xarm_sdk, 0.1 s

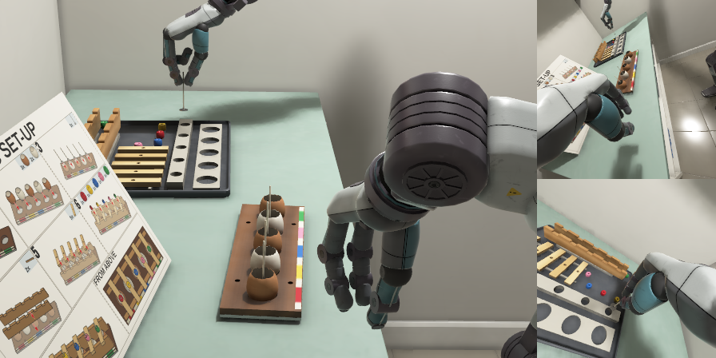R 673 -631 135, 8 -2 -100, 96 -26 8, 0, tips 21 48 153, 25 69 155, 9 54 91. L 638 349 142, 0 -1 -100, -15 99 0, 20, tips 21 -38 153, 30 -78 155, 6 -78 154. Base. Camera 923 974 559, -25 -89 -38, -96 26 2
right.set_servo_cartesian([672.9, -630.7, 134.9, 175.6, -0.2, 74.7])
right.set_gripper_position(0)
right.move_thumb(21.2, 47.7, 153.2)
right.move_index(24.5, 68.7, 154.8)
right.move_middle(8.7, 53.8, 90.5)
left.set_servo_cartesian([637.7, 349.2, 141.9, -179.7, -0.3, -171.2])
left.set_gripper_position(141)
left.move_thumb(21.2, -37.9, 153.0)
left.move_index(29.8, -77.7, 154.6)
left.move_middle(5.9, -78.4, 154.1)
base.move(0.0, 0.0, 0.0)

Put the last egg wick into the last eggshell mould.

right.set_servo_cartesian([672.9, -630.7, 143.9, 175.8, -0.3, 74.8])
right.move_thumb(21.4, 48.5, 152.4)
right.move_index(24.6, 67.1, 154.3)
right.move_middle(8.7, 53.8, 90.4)
left.set_servo_cartesian([637.9, 349.0, 141.4, -179.8, -0.3, -171.2])
left.set_gripper_position(144)
left.move_thumb(21.0, -37.9, 153.0)
left.move_index(29.8, -77.9, 154.7)
left.move_middle(6.0, -78.5, 154.1)
